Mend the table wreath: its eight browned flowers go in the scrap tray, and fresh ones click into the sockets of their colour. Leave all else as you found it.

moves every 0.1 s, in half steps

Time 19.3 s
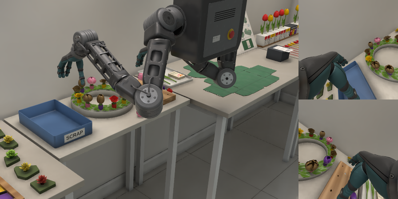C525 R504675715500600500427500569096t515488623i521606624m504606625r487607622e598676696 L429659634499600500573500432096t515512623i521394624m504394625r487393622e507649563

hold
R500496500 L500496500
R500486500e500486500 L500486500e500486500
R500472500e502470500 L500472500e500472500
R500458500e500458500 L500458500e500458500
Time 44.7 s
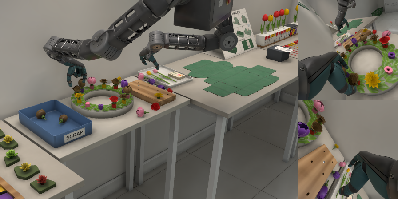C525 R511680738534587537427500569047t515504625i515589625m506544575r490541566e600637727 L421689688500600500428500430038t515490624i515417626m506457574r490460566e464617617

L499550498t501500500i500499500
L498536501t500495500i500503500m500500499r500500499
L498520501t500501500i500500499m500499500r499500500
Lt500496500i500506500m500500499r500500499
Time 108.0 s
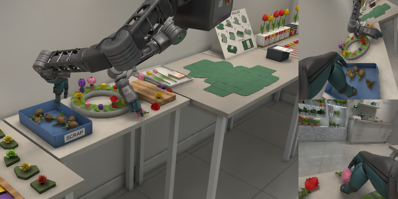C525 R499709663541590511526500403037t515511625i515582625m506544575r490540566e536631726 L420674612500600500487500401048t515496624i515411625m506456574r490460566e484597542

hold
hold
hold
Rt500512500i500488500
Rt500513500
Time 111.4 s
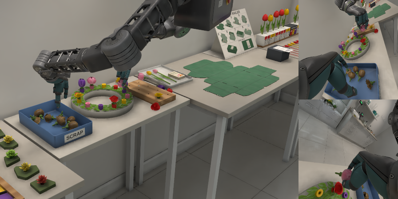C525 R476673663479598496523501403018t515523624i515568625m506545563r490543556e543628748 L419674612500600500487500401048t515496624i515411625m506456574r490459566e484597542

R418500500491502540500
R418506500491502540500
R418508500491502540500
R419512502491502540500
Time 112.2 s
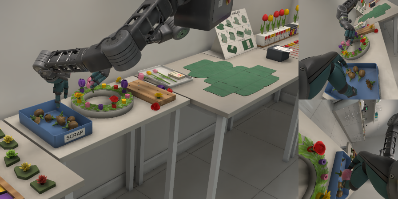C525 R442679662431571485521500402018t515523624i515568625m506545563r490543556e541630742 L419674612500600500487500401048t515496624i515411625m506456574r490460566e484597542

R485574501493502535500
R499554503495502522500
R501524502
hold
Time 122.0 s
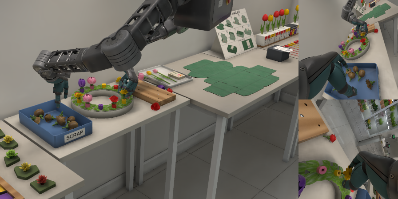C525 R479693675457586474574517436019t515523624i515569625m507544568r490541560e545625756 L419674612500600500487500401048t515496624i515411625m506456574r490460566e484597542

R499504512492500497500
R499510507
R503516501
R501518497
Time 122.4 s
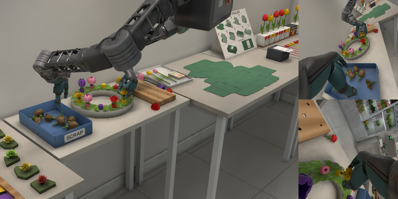C525 R479695676458586471575514435019t515523624i515569625m507544568r490541560e546625756 L420674612500600500487500401048t515496624i515411625m506456574r490459566e484597542

R500518500
R500516500
R500512500
R500506500
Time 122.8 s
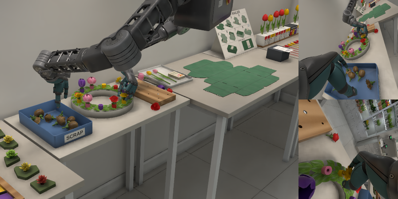C525 R479698676458586470575514435019t515523624i515569625m507544568r490541560e546626754 L419674612500600500487500401048t515496624i515411625m506456574r490459566e484597542

hold
hold
hold
hold
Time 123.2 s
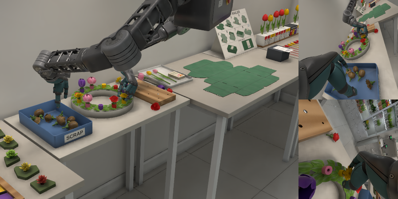C525 R479698676458586470575514435019t515522624i515569625m507544568r490541560e546626754 L419674612500600500487500401048t515496624i515411625m506456574r490459566e484597542

hold
R501500502
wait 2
Rt500502500i500498500
Rt501500500i500499500
Rt500498500i500502500
R500500500t500496500i500504500
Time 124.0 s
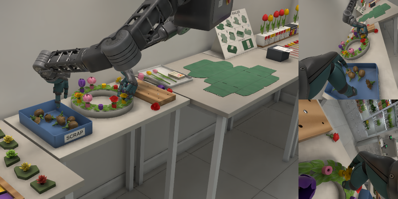C525 R479698676458586470575514435021t515521625i515571625m507544568r490541560e546626754 L419674612500600500487500401048t515496624i515411625m506456574r490460566e484597542

Rt500490500i500511500m500500502r500500501
Rt500490500i500512500m500500504r500499503
Rt500493500i500508500m500499504r500499504
Rm500500503r500499504
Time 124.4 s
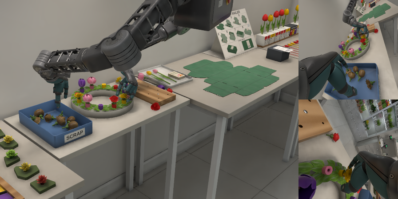C525 R479698676458586471575514435037t514511625i515582625m507544572r490540563e546626754 L419674612500600500487500401048t515496624i515411625m506456574r490460566e484597542

Rm500500502r500500503
hold
hold
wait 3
R498502501495500494500m500500501
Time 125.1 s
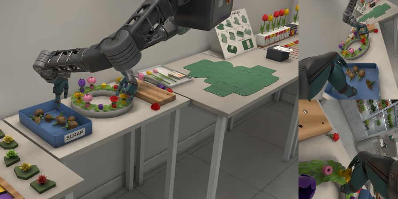C525 R479698676458586470575514435038t515510625i515583625m507544574r490540566e546626754 L419674612500600500487500401048t515496624i515411625m506456574r490459566e484597542

R495506498485500483500
R492512497481500480500
R494518496
R502522499
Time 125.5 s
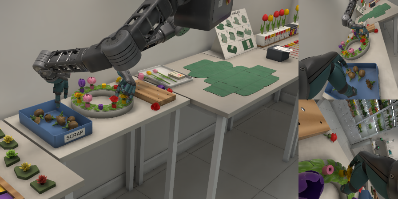C525 R478700675467587462576500434038t515510625i515583625m507544575r490540566e544627751 L419674612500600500487500401048t515496624i515411625m506456574r490459566e484597542

R508520503
R507518505
R508516507m499500502
R508516507
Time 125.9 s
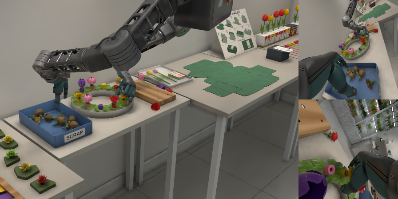C525 R478702675467586462576500434038t515510625i515583625m506544572r490540566e544627750 L419674612500600500487500401048t515496624i515411625m506456574r490460566e484597542

hold
hold
R504500507t500496500i500505500m500500504
R501482506
R499454503500502500500m500500504
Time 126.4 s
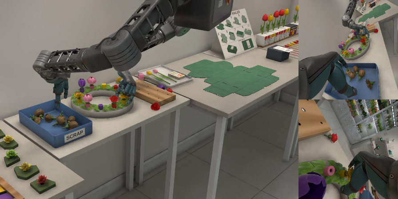C525 R479699676467587463575500434043t514507625i515587625m506543575r490540566e544627751 L420674612500600500487500401048t515496624i515411625m506456574r490459566e484597542

R497426499500506500500m500500501
R498414505499520498500m500500499
R499416521500532496500
R499438547499540494500e542480555
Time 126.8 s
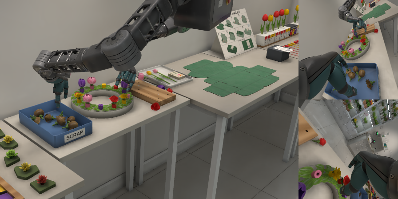C525 R478683678463587468564499423044t515506625i515588625m506543575r490540566e548625758 L420674612500600500487500401048t515496624i515411625m506456574r490459566e484597542

R497460571500540496500
R494480588500540496500
R496490591500540496500
R494496592500540496500
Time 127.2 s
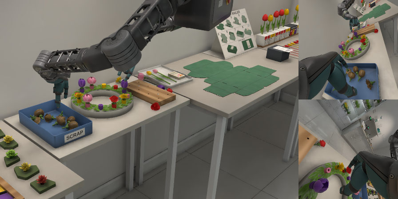C525 R477679696459589480540497408044t515506625i515588625m506543575r490540566e558620768 L419674612500600500487500401048t515496624i515411625m506456574r490460566e484597542

R492498593500540496500
R491500591500540496500
R493500590500542496500
R494500592500542496500
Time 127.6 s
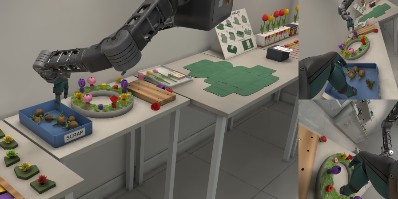C525 R475679715458590492512497401044t515506625i515588625m506543575r490540566e568616775 L419674612500600500487500401048t515496624i515411625m506456574r490460566e484597542

R494500592500540496500
R491502591500540496500
R491504591500540496500
R491508591500540496500
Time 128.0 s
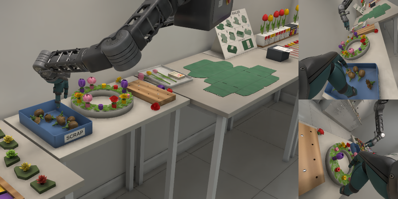C525 R473679734460592503484496401044t515506625i515588625m506543575r490540566e575612779 L419674612500600500487500401048t515496624i515411625m506456574r490460566e484597542

R493514590502540495500
R493524586502540495500
R493534581500540496500
R495554567501542497500
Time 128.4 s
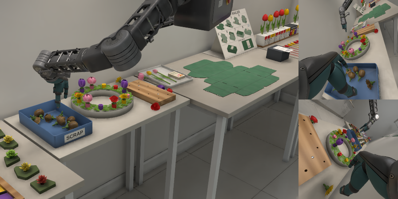C525 R472685751466593514457498410044t515506625i515588625m506543575r490540566e579611780 L419674612500600500487500401048t515496624i515411625m506456574r490459566e484597542

R495572549500542496500
R496582524502538495500
R496578506501534497500
R499550498502520499500
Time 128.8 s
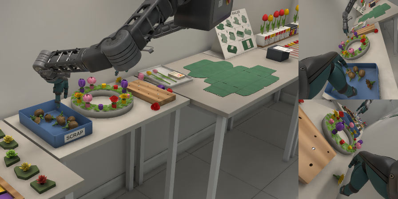C525 R472700756473594522436499424044t515506625i515588625m506543575r490540566e578616775 L419674612500600500487500401048t515496624i515411625m506456574r490460566e484597542

hold
hold
R500498500500500500500
hold
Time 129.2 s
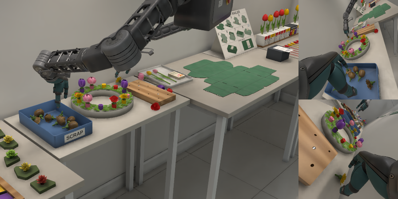C525 R472701756474594522435500424044t515506625i515588625m506543575r490540566e578617774 L419674612500600500487500401048t515496624i515411625m506456574r490460566e484597542

hold
R495526503500496500500t501501500i501498500
R490552503500490500500t501504500i501495500m500500497r500500498
R489558501t500501500i500498500m501500500r500500501
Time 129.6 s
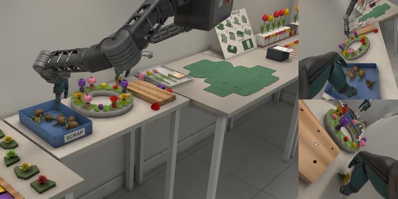C525 R471708756473594521438500422041t515508625i515584625m506544573r490540565e576619773 L419674612500600500487500401048t515496624i515411625m506456574r490460566e484597542

R492544502t500504500i500496500m500500498r500500499
R497526504t500501500i500498500m500500501r500500501
Rt500503500i500495500m500500499r500500498
Rt500499500i500502500m500500501r500500501
